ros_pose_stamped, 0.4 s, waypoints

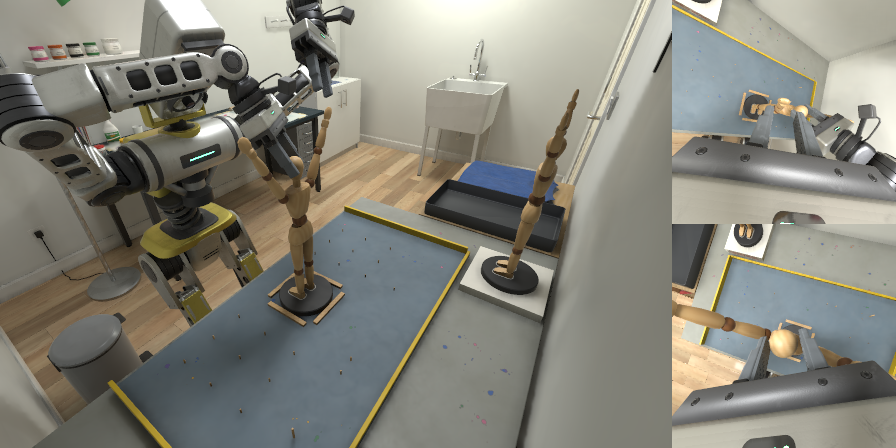R 440 -3 379, 43 25 -87, 50 -87 0, 41. L 411 135 500, 50 -41 -77, 0 -88 47, 29. Base. Camera 867 -454 643, -49 68 -55, 82 58 -2
right_pose: {position: {x: 0.4403, y: -0.0032, z: 0.3786}, orientation: {x: -0.933, y: -0.249, z: -0.250, w: 0.067}}
right_gripper: {position: 0.0415}
left_pose: {position: {x: 0.4112, y: 0.1350, z: 0.5005}, orientation: {x: 0.938, y: 0.062, z: 0.249, w: 0.233}}
left_gripper: {position: 0.0289}
base: {forward: 0.0000, left: 0.0000, turn_left: 0.000}

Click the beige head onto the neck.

right_pose: {position: {x: 0.4332, y: -0.0072, z: 0.3917}, orientation: {x: -0.933, y: -0.252, z: -0.249, w: 0.067}}
left_pose: {position: {x: 0.4099, y: 0.1355, z: 0.5004}, orientation: {x: 0.938, y: 0.062, z: 0.249, w: 0.233}}
base: {forward: 0.0002, left: 0.0000, turn_left: 0.000}
